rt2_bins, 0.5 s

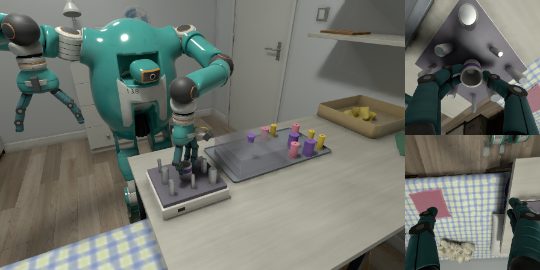R 377 -310 1034, 0 0 -100, 0 100 0, 126, tips 0 -75 146, 12 74 147, -12 74 147. L 540 21 893, 0 -1 -100, 67 -74 0, 32, tips 0 25 145, 12 -24 146, -12 -25 146. Base. Camera 1099 -186 1310, -80 38 -46, 43 91 0

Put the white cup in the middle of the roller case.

0 128 128 128 128 128 128 0 128 128 128 128 128 128 128 128 128 128 129 121 128 128 128 221 128 128 128 128 129 128 128 128 128 128 128 128
